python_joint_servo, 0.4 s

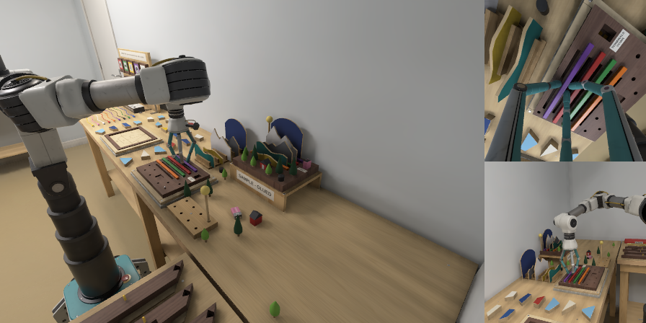R joints 103 44 -113 111 -87 73 65, 439 -125 48, 1 1 -100, -100 0 -1, 15, tips 0 -16 199, 9 9 197, -9 9 197. Torso joints 384. Base. Camera 31 -996 554, 56 67 -48, 76 -65 -2
arm.servo_j([1.801, 0.762, -1.973, 1.936, -1.525, 1.270, 1.138])
arm.gripper.move(0.015)
arm.move_thumb(0.000, -0.016, 0.199)
arm.move_index(0.009, 0.009, 0.197)
arm.move_middle(-0.009, 0.009, 0.197)
torso.move(0.384)
base.move(0.000, 0.000, 0.000)

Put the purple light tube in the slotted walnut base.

arm.servo_j([1.846, 0.781, -1.957, 1.946, -1.485, 1.332, 1.134])
arm.move_index(0.010, 0.010, 0.198)
arm.move_middle(-0.010, 0.009, 0.198)
